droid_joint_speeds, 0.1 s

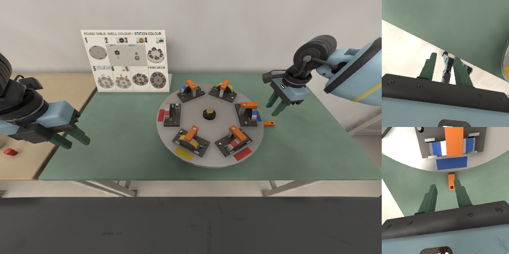R joints 113 54 -86 95 -91 93 123, 534 -324 949, 0 0 -100, 99 13 0, 36. L joints 125 74 -85 135 101 -97 -104, 352 312 1009, 1 0 -100, 26 -97 0, 36. Torso joints 416. Base. Head 0 54. Camera 182 0 1313, 59 0 -81, 0 -100 0

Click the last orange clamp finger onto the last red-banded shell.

[-0.30, 0.07, -0.06, -0.31, -0.18, -0.33, -0.02, 0.67, 0.00, 0.00, 0.00, 0.01, 0.00, 0.00, 0.01, 0.67, 0.000, 0.000, 0.000, 0.00, 0.00, 0.00]
